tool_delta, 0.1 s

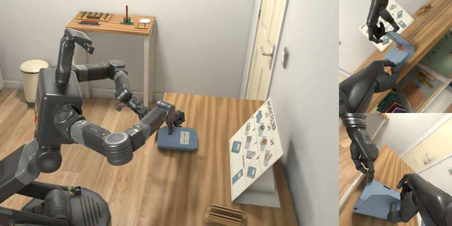R 65 1003 1470, 18 98 11, 26 -16 95, 28, tips 16 17 106, 16 77 108, 6 44 74, -10 40 66, -21 39 60. L -48 1087 1571, 22 97 -9, -91 23 35, 0, tips 33 -78 95, 29 -111 121, 5 -40 64, -10 -38 59, -22 -38 55. Base. Camera 1098, 2 53 85, 100 -5 0

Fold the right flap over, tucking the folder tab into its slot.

R494516506501503498500t500500500i500500500m500499499r500500500l500500500 L500502506497500500500t500500500i501508502m500500500r500500501l500500501 B500500500
